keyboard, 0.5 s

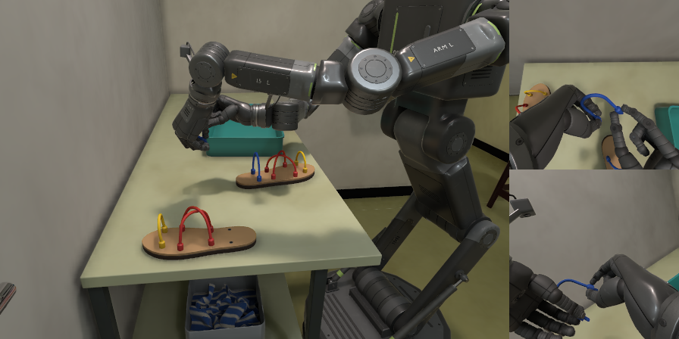R -139 253 834, -84 36 -41, -54 -47 70, 3, tips 15 35 125, 16 59 125, 7 45 62, -10 43 55, -22 42 51. L -131 281 788, 24 72 65, 81 -52 28, 3, tips 14 -37 124, 22 -55 127, 4 -55 125, -13 -48 122, -28 -50 110. Base. Camera 454, 0 42 91, 100 -1 0

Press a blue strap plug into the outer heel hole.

R> d28 r11 w17 z13 thumb 0 -10 0 index -1 9 0 middle 0 -1 6 ring 0 -2 5 little -1 -2 4 L> d4 f2 s10 k2 j1 x3
